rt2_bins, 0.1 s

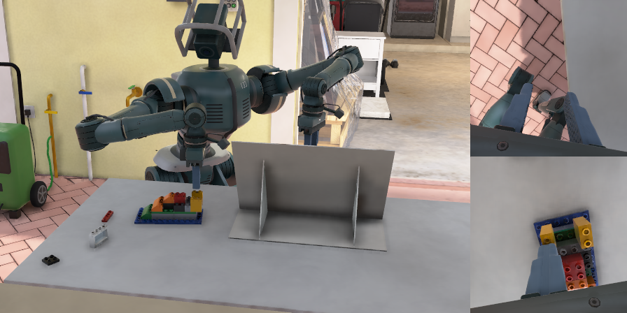R 358 -279 95, 0 0 -100, 80 -60 0, 0. L 388 139 129, -1 0 -100, 41 -91 0, 40. Base. Camera 1723 -1111 737, -77 55 -33, 58 82 1

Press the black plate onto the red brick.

0 128 128 128 128 128 128 255 128 128 128 128 128 128 163 128 128 128
